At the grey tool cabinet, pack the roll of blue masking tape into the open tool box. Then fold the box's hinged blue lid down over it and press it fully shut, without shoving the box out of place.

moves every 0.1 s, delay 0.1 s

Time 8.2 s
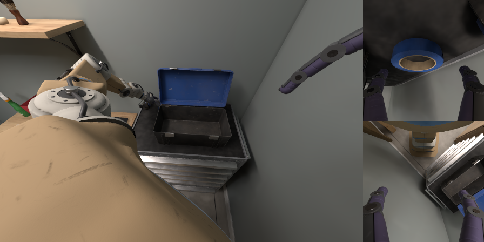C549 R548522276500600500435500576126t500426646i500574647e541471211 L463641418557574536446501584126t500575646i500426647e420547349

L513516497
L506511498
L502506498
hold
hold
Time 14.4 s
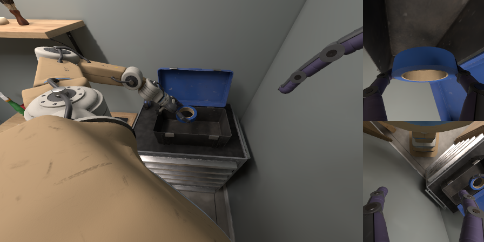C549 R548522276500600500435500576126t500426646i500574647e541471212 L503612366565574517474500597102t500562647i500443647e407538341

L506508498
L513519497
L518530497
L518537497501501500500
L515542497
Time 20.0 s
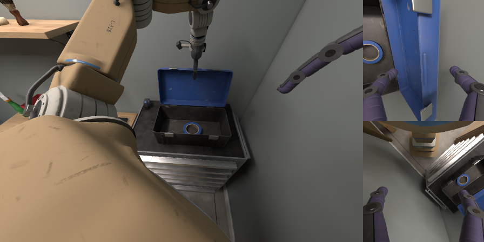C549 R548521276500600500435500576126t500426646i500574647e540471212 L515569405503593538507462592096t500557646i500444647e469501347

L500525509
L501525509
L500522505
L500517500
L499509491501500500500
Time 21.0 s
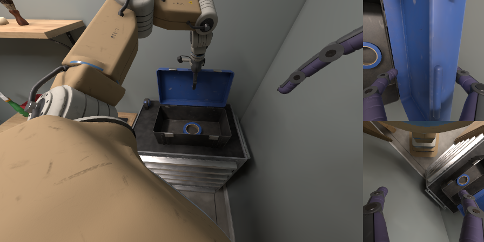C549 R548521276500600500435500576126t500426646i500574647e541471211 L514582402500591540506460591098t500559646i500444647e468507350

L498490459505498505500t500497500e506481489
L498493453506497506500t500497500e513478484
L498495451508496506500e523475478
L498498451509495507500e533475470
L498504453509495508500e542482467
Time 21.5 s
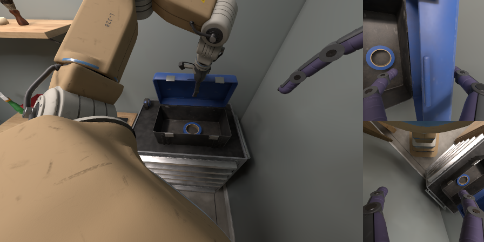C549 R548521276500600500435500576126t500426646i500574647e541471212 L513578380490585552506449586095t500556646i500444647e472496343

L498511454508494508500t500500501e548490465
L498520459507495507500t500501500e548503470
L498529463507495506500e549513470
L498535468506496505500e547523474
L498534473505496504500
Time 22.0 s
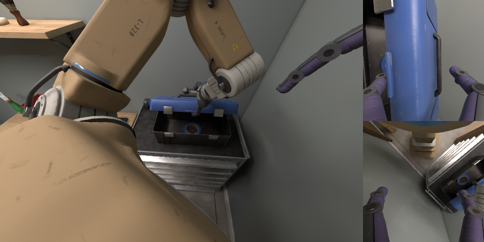C549 R548521276500600500435500576126t500426646i500574647e540471212 L512588360475574563505436577097t500556646i500442646e496493326

L499534477503497503500
L499529483502498502500i500502500
L499523488
L499518491i500503500
L499513491i500504501
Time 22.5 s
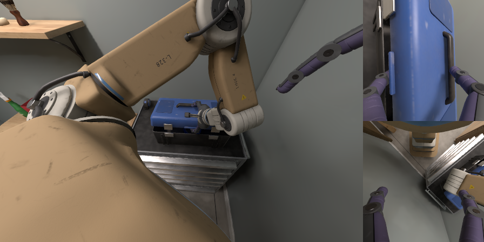C549 R548522276500600500435500576126t500426646i500574647e540471212 L511605351470569565505433574098t500556646i500442646e511509319

L499508491
L499504491i500504501
L499502490
L499502489
L499503489
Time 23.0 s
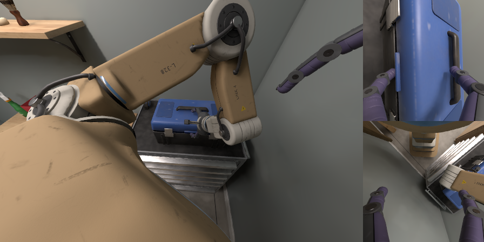C549 R548521276500600500435500576126t500426646i500574647e540471212 L511609347470570565505433574097t500556646i500443647e514513318

L499508487
L499513486
L499513489i500499500
L499510494
L499508497
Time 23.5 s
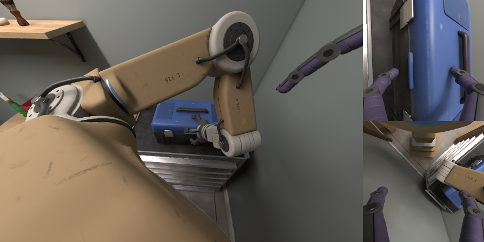C549 R548522276500600500435500576126t500426646i500574647e540471212 L510615342470570565505433574095t500557646i500446647e517519315

L499508497i500499500
L499506498
Lt500493502
Lt500490503
Lt500488503
L499501500t500494503i500492500
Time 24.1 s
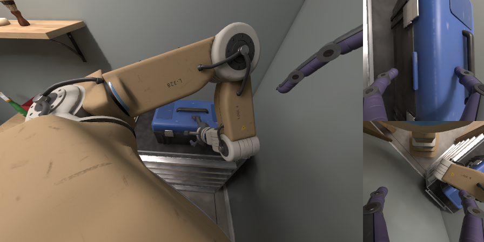C549 R548522276500600500435500576126t500426646i500574647e540471213 L511616341470568566505432573103t500564645i500445647e519522314

L499492501t500503504i500481500e496488502
L499480502t500504503
L499466505t500506502
L499457505t500508498e484459500
L499455508t500507498e482456495
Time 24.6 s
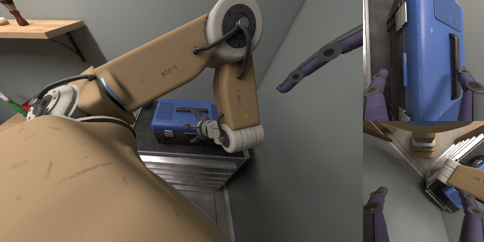C549 R548521276500600500435500576126t500426646i500574647e540471212 L511606342470570565505433574126t500568649i500425647e516513314

L500457511t500505498e480461497
L501458516
L501459519
L501465517
L500474513
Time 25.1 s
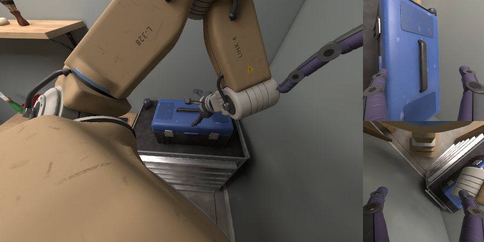C549 R548521276500600500435500576126t500426646i500574647e540471212 L511585351470570565505434575126t500575646i500425647e504493315

L500485506
hold
hold
hold
hold
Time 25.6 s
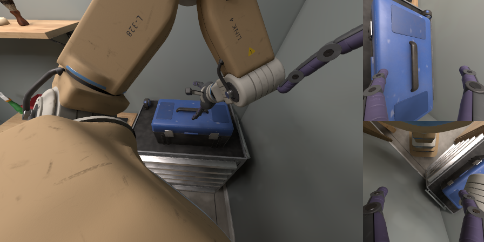C549 R548521276500600500435500576126t500426646i500574647e540471212 L511580353470570565505433574126t500575646i500425647e500489315

hold
hold
hold
hold
hold
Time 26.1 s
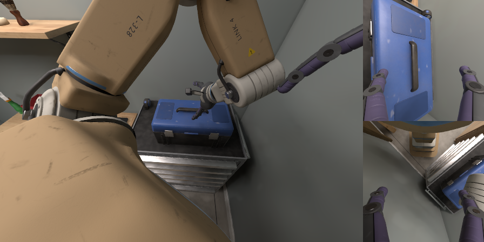C549 R548521276500600500435500576126t500426646i500574647e540471212 L511580353470570565505433574126t500575646i500425647e500489315

hold
hold
hold
hold
hold
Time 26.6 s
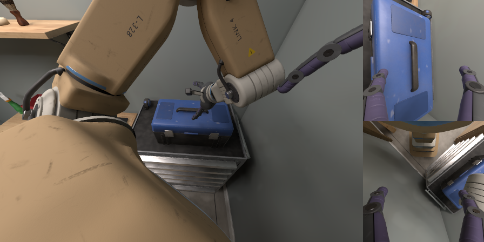C549 R548521276500600500435500576126t500426646i500574647e540471212 L511580353470570565505433574126t500575646i500425647e500489315

done
